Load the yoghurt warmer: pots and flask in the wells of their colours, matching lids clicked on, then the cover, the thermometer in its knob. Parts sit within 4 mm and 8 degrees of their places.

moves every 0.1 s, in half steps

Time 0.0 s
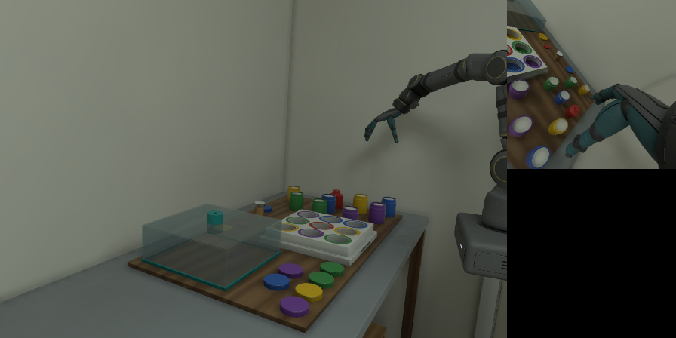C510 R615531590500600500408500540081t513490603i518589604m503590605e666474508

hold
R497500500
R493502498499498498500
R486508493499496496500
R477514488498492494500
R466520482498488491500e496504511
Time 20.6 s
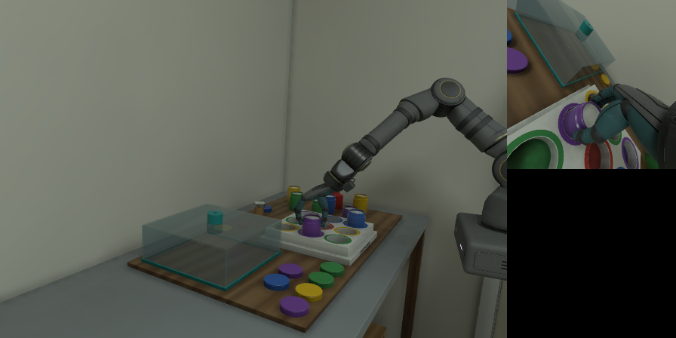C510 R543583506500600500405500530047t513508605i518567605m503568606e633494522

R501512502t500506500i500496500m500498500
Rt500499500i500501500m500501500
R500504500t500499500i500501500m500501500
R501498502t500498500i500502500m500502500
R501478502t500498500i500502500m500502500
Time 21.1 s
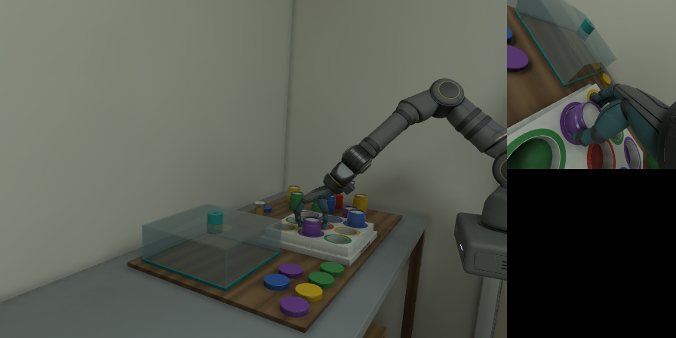C510 R543584506500600500405500530051t513506605i518569605m503570606e632495522

R501456502t500495500i500506500m500507500
R500436500i499507500
R500430500t500497500e527480503
R500446500e520486504
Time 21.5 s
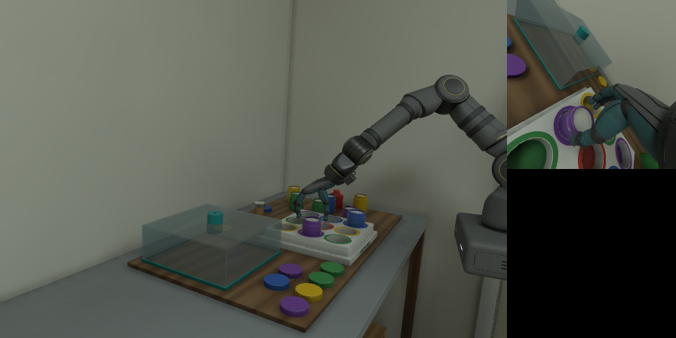C510 R543578507500600500405500530061t513502605i518576606m503576606e635492522

hold
hold
hold
hold
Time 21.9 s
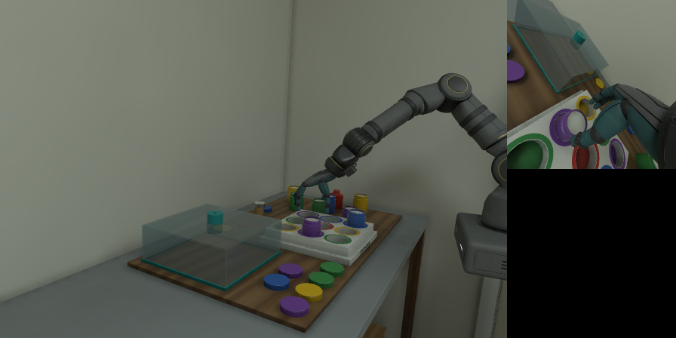C510 R543573506500600500405500530063t513501605i517577606m503576606e636491523

hold
B504497495
B513490483
R498500504 B526479467
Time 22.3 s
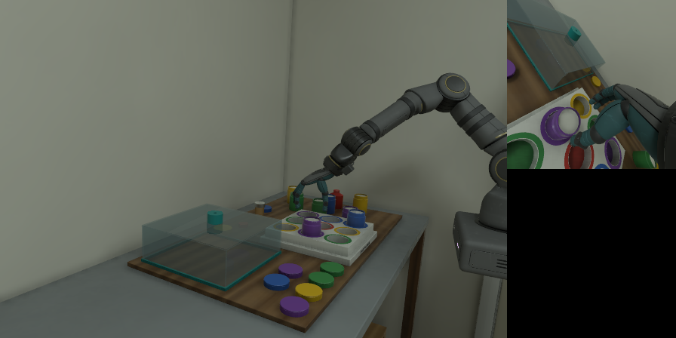C510 R542572513500600501406500533063t513501605i517577606m503576606e636491526

B534471455
B536470453
B529476461
B516487478
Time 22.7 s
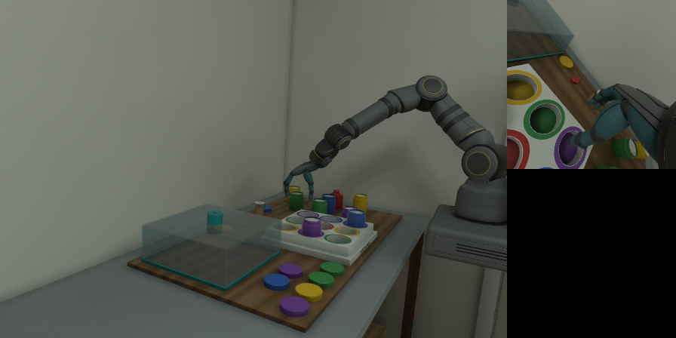C510 R539573545500600500410500543063t513501605i517577606m503576606e633491547

hold
hold
hold
hold
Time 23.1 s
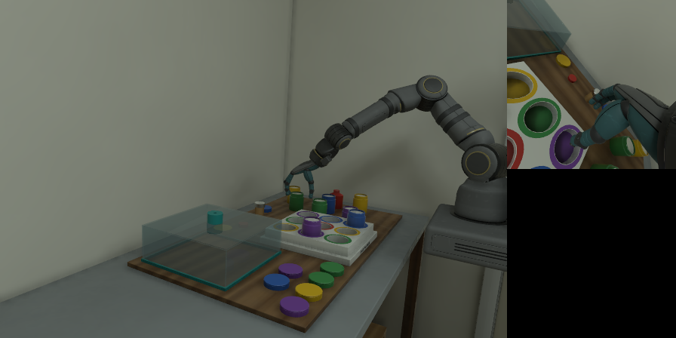C510 R539573547500600500410500544063t513501605i517577606m503576606e634491549

hold
hold
R513500519
R526502540t500498500i500502500m500503500
R549504573
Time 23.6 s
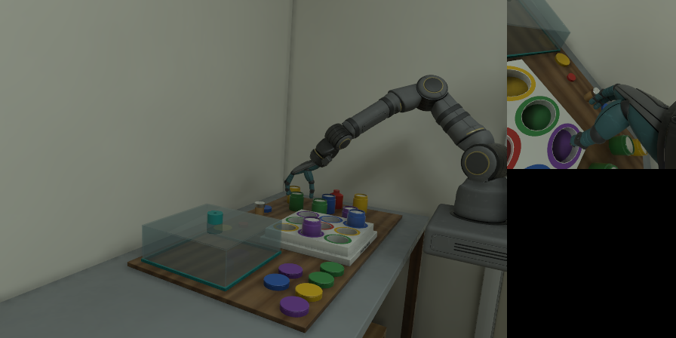C510 R540573549500600500410500544064t513501605i517577606m503577606e635491549

R566506598
R578508615e569488530
R583510622e573496535
R586510625e576502538
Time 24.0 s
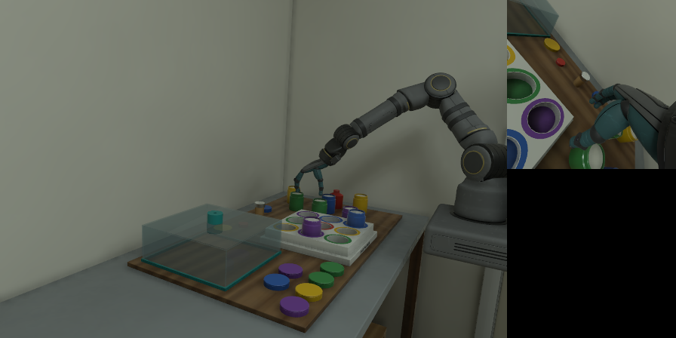C510 R551574565500600500410500544067t513499605i517579606m503579606e644489553

R586508625e576510540
R586508628e577518542
R584508626500502500500e579528546
R584510626
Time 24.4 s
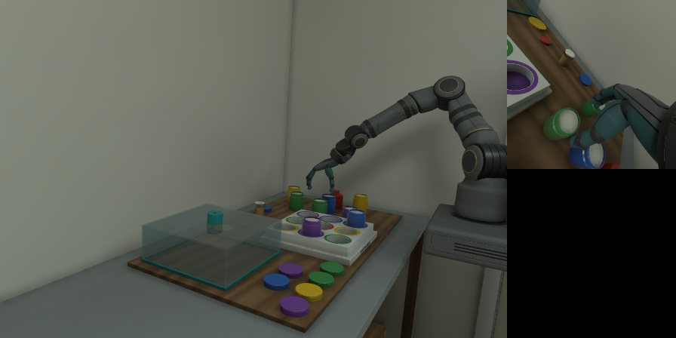C510 R563575581500600500410500544067t513499605i517579606m503579606e656491559

R584510626
R584510626
R583510622
R573510606
